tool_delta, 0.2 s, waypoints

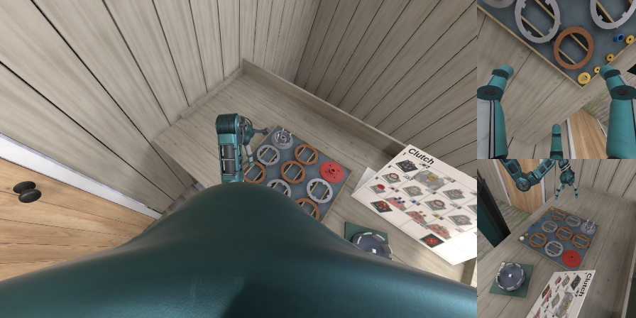R 9 651 386, 0 100 0, -52 0 -86, 148, tips 0 -84 153, 73 42 153, -73 42 153. Base. Head 1 63. Camera 814, 0 89 46, 100 0 0

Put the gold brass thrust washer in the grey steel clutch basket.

R500500525 B500500500
